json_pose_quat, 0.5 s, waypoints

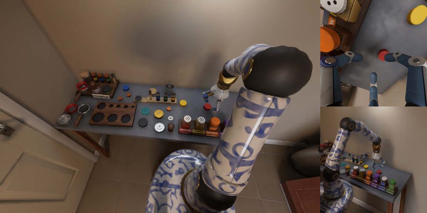R 486 -91 922, -1 0 -100, 100 0 -1, 55, tips 0 -35 137, 31 18 137, -31 18 137. Base. Camera 12 159 1519, 58 7 -81, 11 -99 0
{"arm": {"position": [0.486, -0.091, 0.922], "rotation": [0.003, -0.708, -0.706, 0.002], "gripper": 0.055, "thumb": [0.000, -0.035, 0.137], "index": [0.031, 0.018, 0.137], "middle": [-0.031, 0.018, 0.137]}, "base": [0.000, 0.000, 0.000]}

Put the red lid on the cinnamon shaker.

{"arm": {"position": [0.535, -0.091, 0.865], "rotation": [-0.001, -0.708, -0.706, -0.002], "gripper": 0.056, "thumb": [0.000, -0.035, 0.136], "middle": [-0.032, 0.018, 0.137]}}
